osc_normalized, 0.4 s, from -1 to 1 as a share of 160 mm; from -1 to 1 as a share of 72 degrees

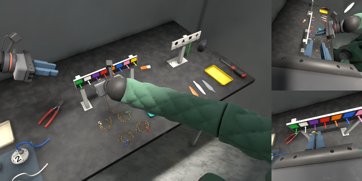R 430 500 219, 52 62 -58, 77 -64 0, 7. L 318 620 364, 58 -58 -57, -71 -71 0, 26. Camera -78 190 845, 62 19 -76, 29 -96 0

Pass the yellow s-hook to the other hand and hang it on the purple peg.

[0.045, 0.048, -0.180, 0.003, -0.001, -0.012, 0.91, 0.002, 0.000, -0.001, 0.000, 0.000, 0.000, 0.52]
